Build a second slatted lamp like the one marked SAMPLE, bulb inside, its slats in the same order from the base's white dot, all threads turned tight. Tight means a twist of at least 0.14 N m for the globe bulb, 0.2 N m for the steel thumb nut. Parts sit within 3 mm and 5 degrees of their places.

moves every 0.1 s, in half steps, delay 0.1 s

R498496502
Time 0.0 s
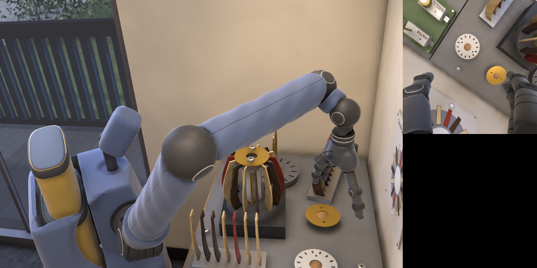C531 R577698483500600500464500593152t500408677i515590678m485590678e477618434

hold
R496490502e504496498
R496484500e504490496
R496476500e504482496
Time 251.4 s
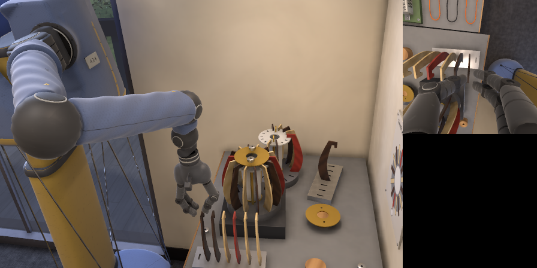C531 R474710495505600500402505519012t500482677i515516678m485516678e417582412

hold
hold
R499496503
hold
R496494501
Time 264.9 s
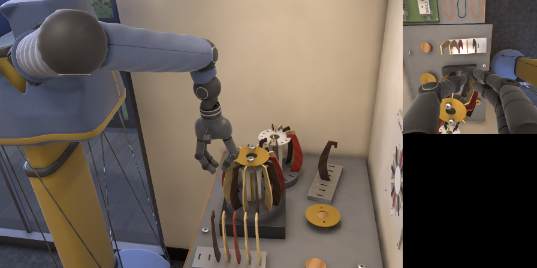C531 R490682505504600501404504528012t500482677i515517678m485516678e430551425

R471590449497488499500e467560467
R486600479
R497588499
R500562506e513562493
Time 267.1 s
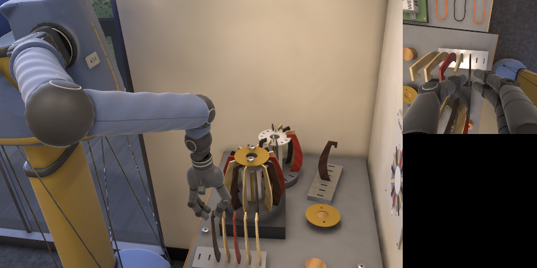C531 R483715494505600500402505520012t500482677i515517678m485516678e423579415

hold
hold
hold
hold
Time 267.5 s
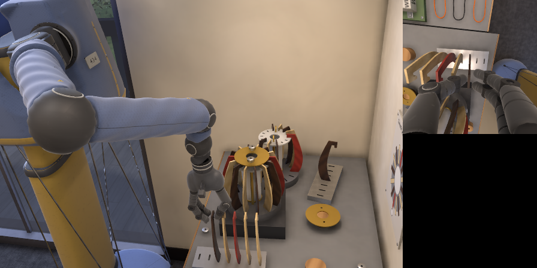C531 R483717494505600500402505520012t500482677i515517678m485516678e423581415

hold
R498498501
hold
hold
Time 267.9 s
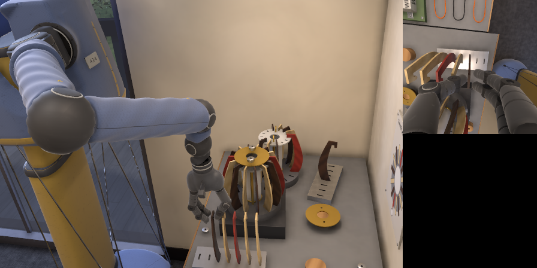C531 R483717493505600500402505520012t500482677i515517678m485516678e423581415

hold
Rt500506500i500495500m500496500
hold
Rt500506500i500495500m500496500
Rt500501500i500495500m500495500
Ri500499500
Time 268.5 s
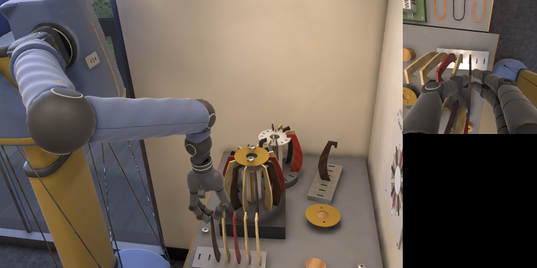C531 R483717493505600500402505520003t500487677i515513678m485513678e423581415

Rt500502499m500499500
Rt500514494i500492497m500493497
Rt500525487i500483492m500485492
Rt500531482i500477488m500478488
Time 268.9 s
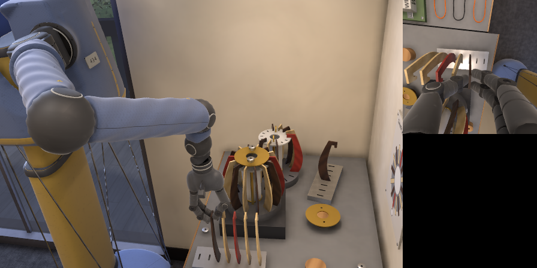C531 R483717493505600500402505520000t500488677i515511678m485511678e423581415

hold
R497486503t500529484e487508494
R499470503e480514490
R499460503e474512488
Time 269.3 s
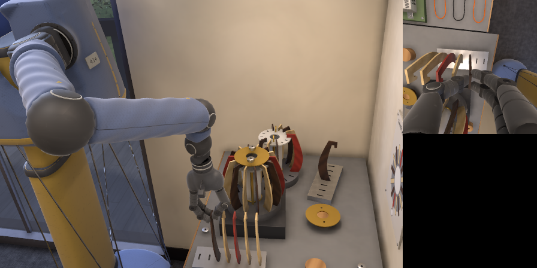C531 R483716493505600500402505520000t500489676i515510678m485510677e423582415

R498462501e483500493
R499474503
R499486504
hold
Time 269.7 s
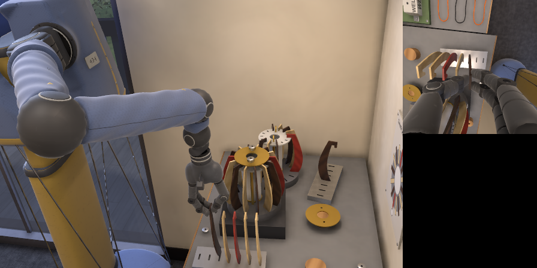C531 R483709493506600500402505520000t500490676i515510678m485510677e420582413

hold
R498472501
R498442501
R497410503
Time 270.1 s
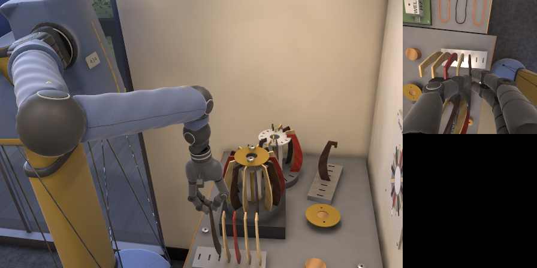C531 R483705493506600500402505520000t500490676i515510678m485510677e419581413

R497384503e471450495
R497370503e469442496
R499364503e470444498
R499364503e470448498
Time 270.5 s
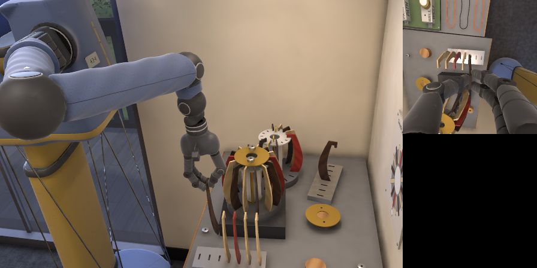C531 R482681493506600500402506520000t500490676i515510678m485510677e413571412

R501364504e475448502
R508370512499498503500e493446511
R517376524499494503500e505432520
R537394546499486504500e535426534
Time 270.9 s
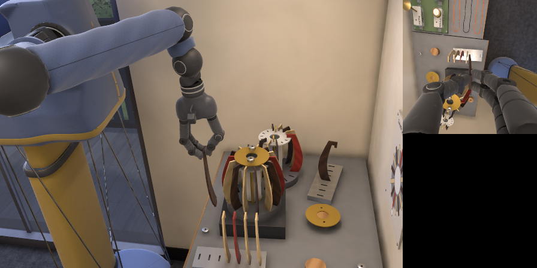C531 R484653494506600500402506518000t500490676i515510678m485511677e409559413

R559416570499478504500e569430550
R579446591499472504500e597442564
R586472601501470504500e606458571
R587490603501468502500e604470573
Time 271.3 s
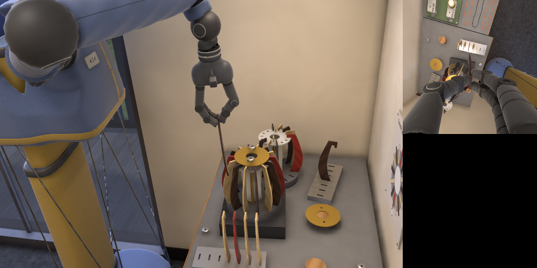C531 R498638509503600501400503501000t500490676i515510678m485511677e423543424

R585496602501468502500e602478579
R585496602501468502500e600482584
R585496602500468500500e596488587
R587496603500468500500e592488593
